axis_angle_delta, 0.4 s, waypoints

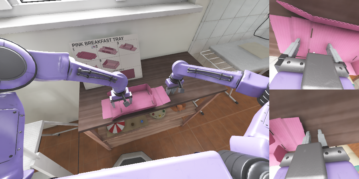R 490 -305 12, 0 -2 -100, 13 -99 2, 27. L 450 19 14, 1 0 -100, 13 -99 0, 94. Base. Camera 118 -11 575, 60 -9 -79, -14 -99 0

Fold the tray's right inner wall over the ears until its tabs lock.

right position: 0.0 1.8 1.4; rotation: 0.99 0.14 0.00 13.5; gripper: 2.8
left position: 0.0 0.0 -1.7; rotation: -0.19 0.95 0.26 0.4; gripper: 9.4
base: 0.0 0.0 0.0
